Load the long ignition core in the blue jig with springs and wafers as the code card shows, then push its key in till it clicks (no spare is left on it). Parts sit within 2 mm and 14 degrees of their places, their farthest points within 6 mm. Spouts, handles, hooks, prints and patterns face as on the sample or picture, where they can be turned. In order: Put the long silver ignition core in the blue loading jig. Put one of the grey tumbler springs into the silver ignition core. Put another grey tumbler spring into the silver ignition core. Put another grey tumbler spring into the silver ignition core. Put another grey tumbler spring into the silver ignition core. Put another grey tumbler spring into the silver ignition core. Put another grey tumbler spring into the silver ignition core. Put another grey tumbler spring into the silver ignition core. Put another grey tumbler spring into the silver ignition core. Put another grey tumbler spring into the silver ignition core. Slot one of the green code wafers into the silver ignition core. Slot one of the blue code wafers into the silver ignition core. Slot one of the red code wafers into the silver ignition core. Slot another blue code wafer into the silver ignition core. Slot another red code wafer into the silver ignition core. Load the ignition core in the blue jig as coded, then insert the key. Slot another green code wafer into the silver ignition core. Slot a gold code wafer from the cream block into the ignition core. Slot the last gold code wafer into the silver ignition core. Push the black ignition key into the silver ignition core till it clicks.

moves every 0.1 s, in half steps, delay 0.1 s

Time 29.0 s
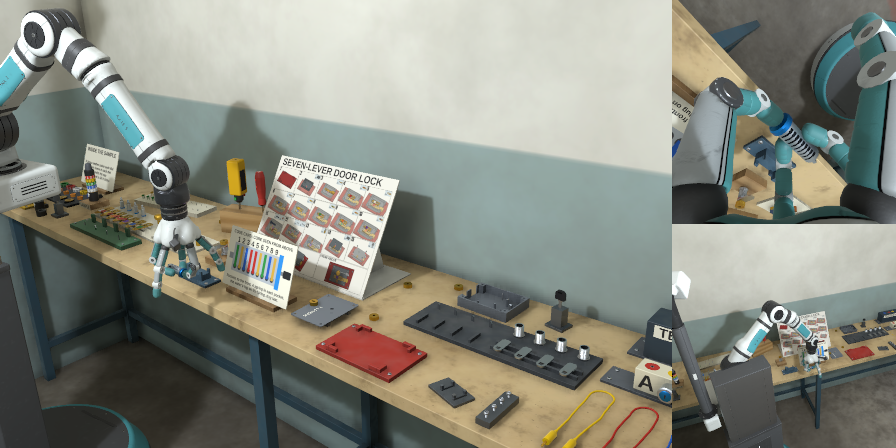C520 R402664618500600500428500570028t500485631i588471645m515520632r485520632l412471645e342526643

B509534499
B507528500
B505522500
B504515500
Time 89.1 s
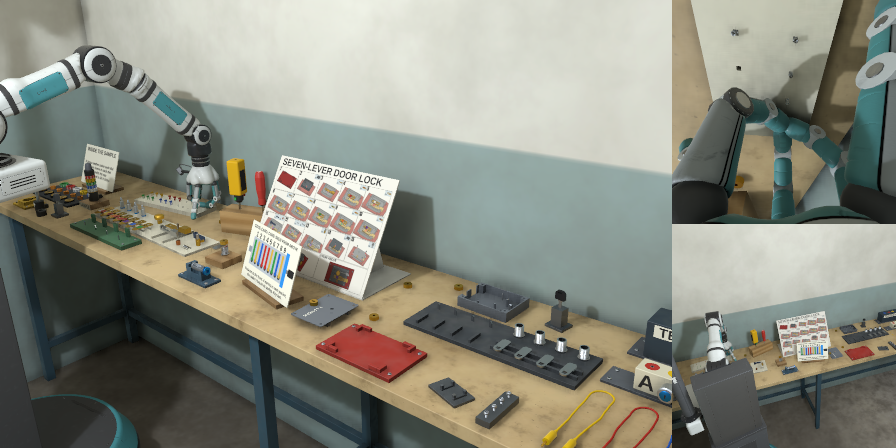C520 R385683797500600500600500510000t500495632i602467639m505505632r494506632l401468640e328555743

hold
R499490497
R499482497
R500470494
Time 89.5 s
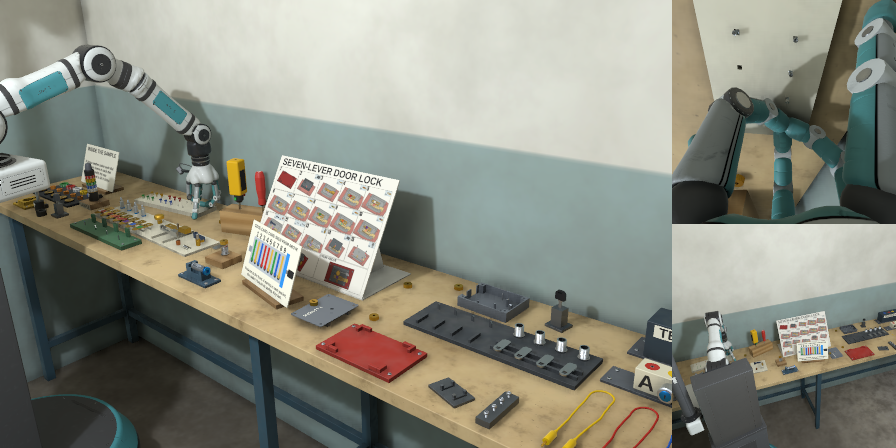C520 R385682797500600500600500510000t500495632i597469642m505505632r494506632l406469644e328554743

R501458486
R501440475500498500500
R505426461500494500500
R507424438501490498500m492491488r506490491
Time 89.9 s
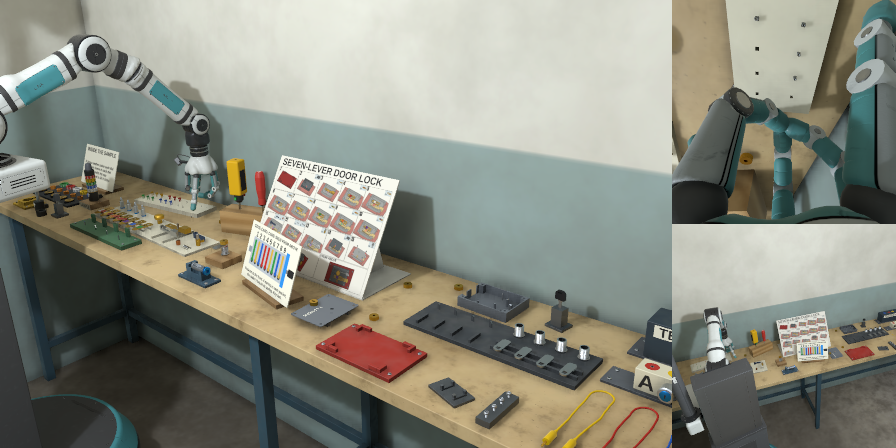C520 R385672793500600500599500511000t500495632i597469642m505505632r494506632l406469644e327547740

R509432418503488497500
R513448402503484497500
R514464394501482496500
R513480391501482496500r505489492
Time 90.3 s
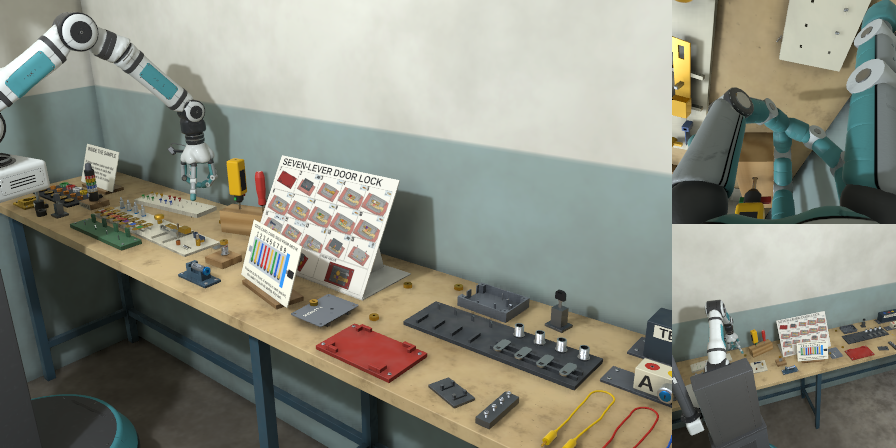C520 R388659775502600503598497521000t500495632i597469642m505505632r494506632l405469643e324531729

R514488389501482496500
R515494387502480494500
R515498387502478494500
R513500387502478494500
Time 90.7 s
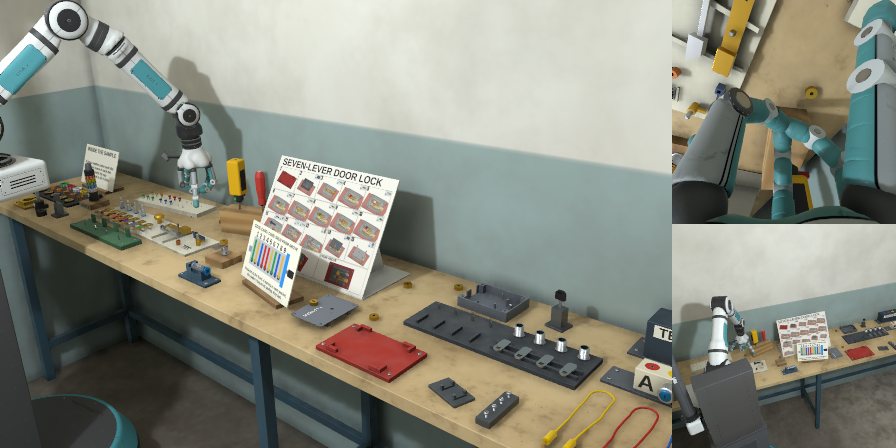C520 R391657751506600506593493535000t500495632i597469642m505505632r494506632l405469643e324523716

R513500387502478494500
R512498389502478494500
R514498389503476493500
R514498389503476493500
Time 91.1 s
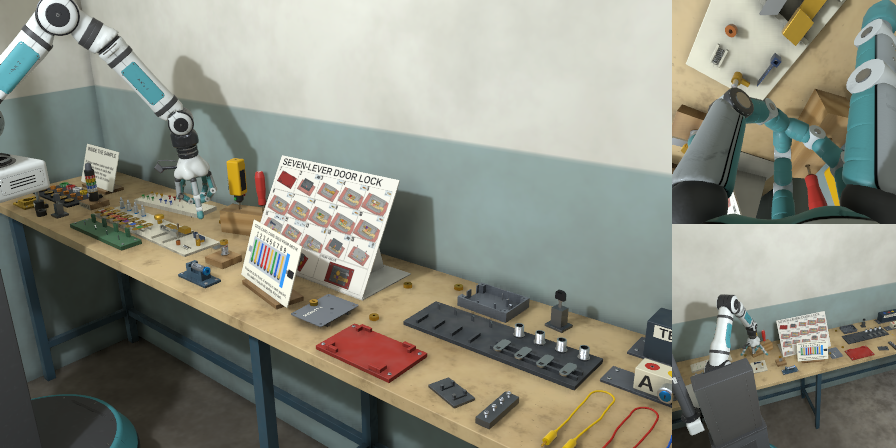C520 R395657727508599509586488550000t500495632i597469642m505505632r494506632l405469643e325518704

R513498387501478492500t500513488m491490488r504489493
R513498387501478492500
R512498389500478494500
R514498389500478494500
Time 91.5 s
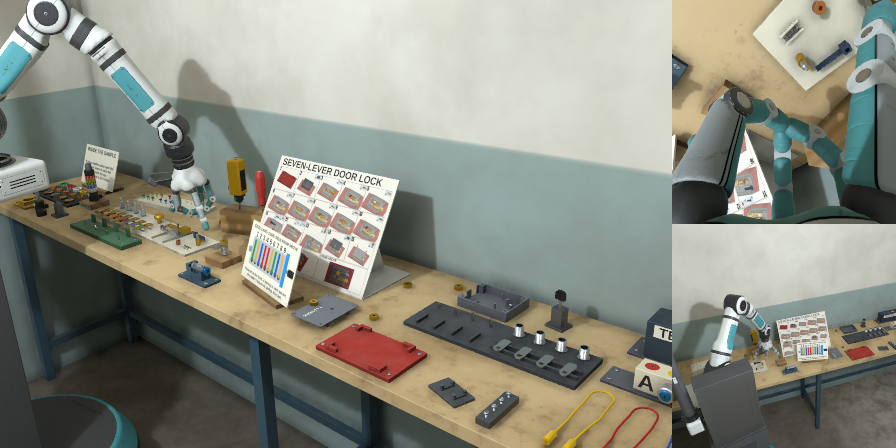C520 R398657703512598513575482564000t500495632i597469642m505505632r494506632l405469643e326517691

R514500389501478492500
R512502389501480492500
R512502389499480493500
R513508391499482493500
